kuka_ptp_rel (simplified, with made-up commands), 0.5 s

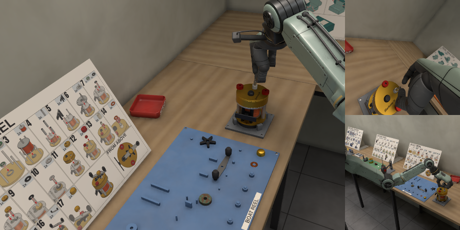R joints 4 41 73 -16 -80 26, 816 -88 140, 0 0 -100, 85 -52 0, 6, tips 22 38 129, 24 74 131, 8 52 89, -13 49 79. Torso joints 623. Base. Camera 185 474 635, 73 -33 -60, -47 -88 -8

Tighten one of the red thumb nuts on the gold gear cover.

PTP_REL {A1 -0.07, A2 -0.23, A3 4.63, A4 0.12, A5 -4.25, A6 -1.17}
SET_middle({middle_x 0.0, middle_y -0.3, middle_z 1.1})
